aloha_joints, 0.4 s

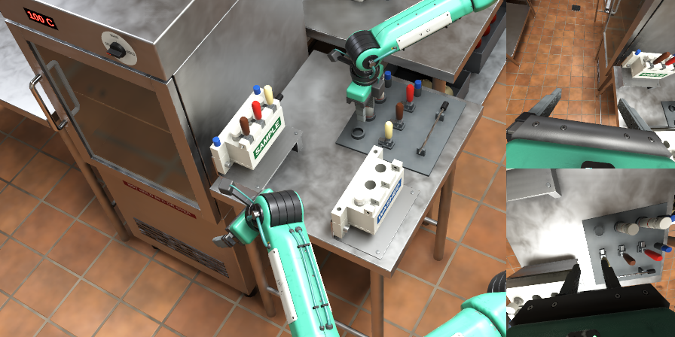R joints 114 16 -117 83 -63 74 -132, 644 -51 1012, 0 0 -100, 16 -99 0, 41. L joints 116 76 -93 110 80 -75 36, 611 443 1166, 64 0 -77, 0 -100 0, 110. Torso joints 601. Camera -56 895 2398, 47 -37 -80, -75 -64 -15
[2.017, 1.318, -1.631, 1.916, 1.402, -1.306, 0.626, 1.00, 1.993, 0.284, -2.049, 1.441, -1.106, 1.298, -2.310, 0.37, 0.601]

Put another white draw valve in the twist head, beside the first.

[2.017, 1.318, -1.631, 1.915, 1.403, -1.307, 0.625, 1.00, 1.940, 0.375, -2.081, 1.323, -1.134, 1.317, -2.510, 0.37, 0.601]
